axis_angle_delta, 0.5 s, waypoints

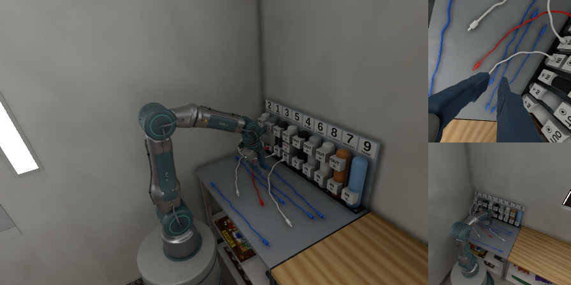R 483 29 191, 29 5 -95, 94 15 30, 21. Base. Camera -55 -765 867, 33 82 -48, 89 -43 -13

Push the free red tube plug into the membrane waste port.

position: -4.5 -1.1 -11.8; rotation: 0.00 0.00 -1.00 28.9
base: 0.0 0.0 0.0
